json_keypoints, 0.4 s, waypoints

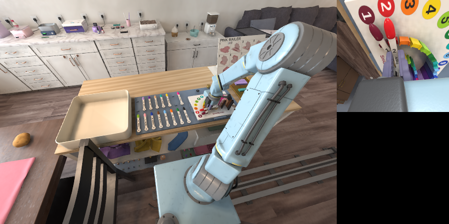R 426 -181 55, -1 0 -100, 100 8 -1, 11. Camera 14 169 608, 61 -13 -78, -20 -98 0
{"arm": {"points": [427.1, -181.5, 174.8, 411.0, -182.1, 54.9, 441.6, -179.8, 54.7]}}

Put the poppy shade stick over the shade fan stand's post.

{"arm": {"points": [426.9, -181.2, 172.4, 405.3, -182.4, 52.5, 447.0, -179.1, 52.3]}}
